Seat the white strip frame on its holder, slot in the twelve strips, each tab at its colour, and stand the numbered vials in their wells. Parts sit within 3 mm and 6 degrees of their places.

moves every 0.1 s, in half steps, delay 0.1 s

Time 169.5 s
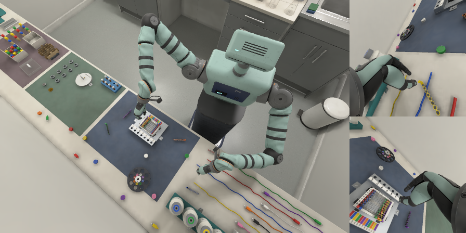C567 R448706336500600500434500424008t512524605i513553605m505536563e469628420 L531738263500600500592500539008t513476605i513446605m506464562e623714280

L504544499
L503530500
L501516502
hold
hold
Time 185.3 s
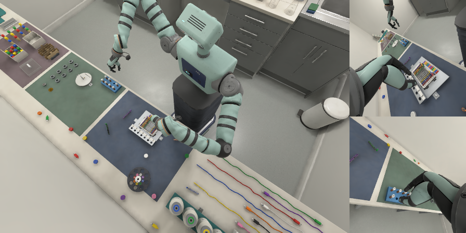C567 R400706418500600500411500455008t512524605i513553605m505536563e451628488 L471704322500600500577500436007t513475605i513446605m506464563e552689285

L521498462500464500500e539498494
L521498462500464500500e537498495
L521498462500462500500e537492495
L522496464499462498500e536488496
L522498464499464498500
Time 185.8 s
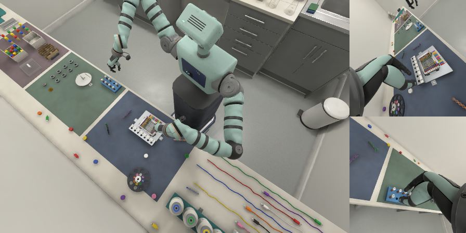C567 R400706418500600500411500455008t512524605i513553605m505536563e451628488 L476704311499600500595501468007t513475605i513446605m506464563e563687283

L521498462500464500500
L521498462500462500500
L521498462500462500500
L521498462500464500500
L522496464500464500500
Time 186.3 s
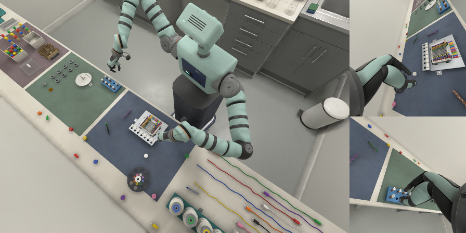C567 R400706418500600500411500455008t512524605i513553605m505536563e450628488 L481704300500600501600500504007t513475605i513446605m506464563e573683283

L522496464497462500500
L515496474497472500500
L507498489500488500500
L502498499
hold
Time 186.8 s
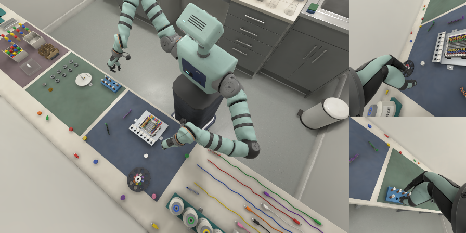C567 R400706418500600500411500455008t512524605i513553605m505536563e450628488 L485704292500600500595500531007t513475605i513446605m506464563e578679283

hold
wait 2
L503498503
hold
hold
L503496497500498500500
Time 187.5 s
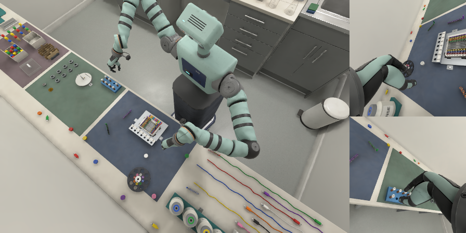C567 R400706418500600500411500455008t512524605i513553605m505536563e450628488 L485704292500600500595500530007t513475605i513446605m506464563e578679283

L510496484500484500500
L517496470500470500500
L520496465500464500500
L521496462500462500500
L521498462500462500500
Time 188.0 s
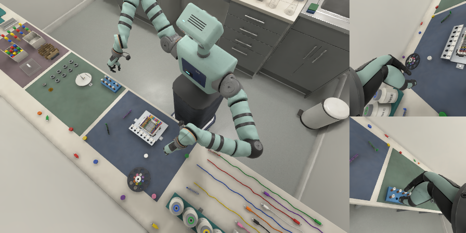C567 R400706418500600500411500455008t512524605i513553605m505536563e450628488 L489704286500600501586500551007t513475605i513446605m506464563e580677283

L521498462498462501500
L519498463499464498500
L519496463499464498500
L521496462498462501500
L522496464500462500500
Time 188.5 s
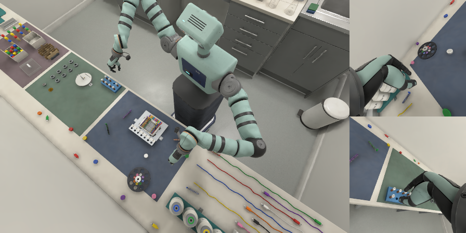C567 R400706417500600500411500455008t512524605i513553605m505536563e450628488 L493704275500600500562500578007t513475605i513446605m506464563e582673284

L520498465499462498500
L519498463499462498500
L519496463500464500500
L519496463500464500500
L522498464497462500500
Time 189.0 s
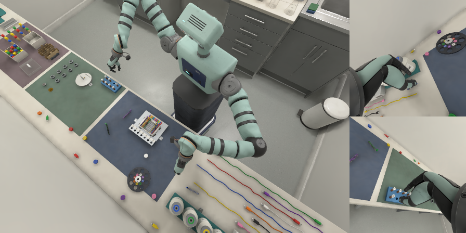C567 R400706417500600500411500455008t512524605i513553605m505536563e450628488 L499704264500600501530499595007t513475605i513446605m506464563e581670284

L522498464497462500500
L521500462500462500500
L519500463500464500500
L519506466500464500500
L519512466500462500500
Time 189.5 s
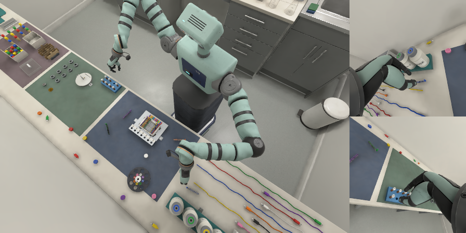C567 R400706417500600500411500455008t512524605i513553605m505536563e451628488 L504705253500600501494499600007t513475605i513446605m506464563e578669283

L517520470499462498500
L515524474497462500500
L513530479498462501500
L512534483500464500500
L509534485499464498500
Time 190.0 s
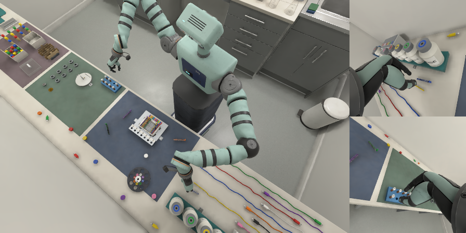C567 R400706417500600500411500455008t512524605i513553605m505536563e451628488 L508712245500600500458499591007t513475605i513446605m506464563e572669283

L507536489500464500500
L506538492500462500500
L508538494499462498500
L505540496500464500500e462508501
L502542499500464500500e454468507
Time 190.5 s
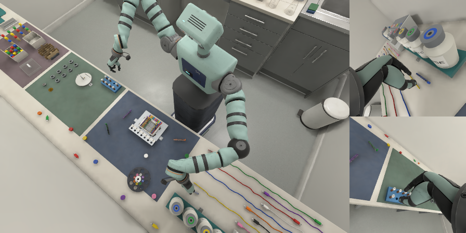C567 R400706417500600500411500455008t512524605i513553605m505536563e451628488 L509724242500600501429500570007t513475605i513446605m506464563e564672283

L503540500500464500500e438440513
L506532498498464501500e430446516
L504526499498470501500e440470516
L504518499499478498500e452488514
L504510499500488500500e470498507
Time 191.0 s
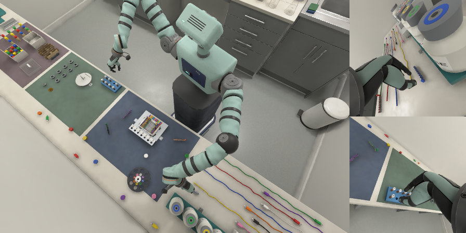C567 R399706418500600500411500455008t512524605i513553605m505536563e451628487 L509734242500600500410500545007t513475605i513446605m506464563e549662286

L503502500500496500500
hold
L504498502
L504498502500500500500
hold
L501498502
hold
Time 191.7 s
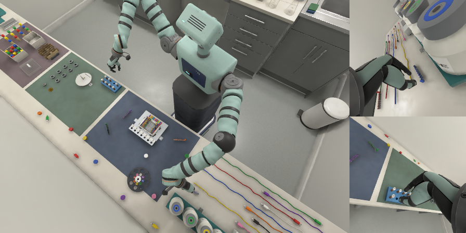C567 R400706418500600500411500455008t512524605i513553605m505536563e451628487 L509735241500600500409500541007t513475605i513446605m506464563e546661287

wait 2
L502506499
L500518497
L500536500500498500500
L500548500
L503542500
